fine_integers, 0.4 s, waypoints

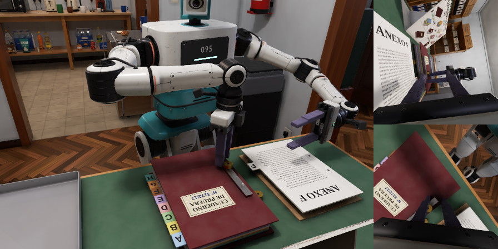R 422 -122 76, 0 0 -100, -51 86 0, 38. L 507 75 138, -1 -100 -5, 0 -5 100, 64. Base. Camera 907 -563 536, -74 48 -48, 53 85 2
42186,-12197,7553,8295,-30279,-16,3778,50675,7480,13849,16211,-124,-66,6446,0,0,0

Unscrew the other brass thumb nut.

44771,-12233,7605,8311,-30305,-2,3778,50714,7498,13836,16207,-120,-72,6446,-8,6,1
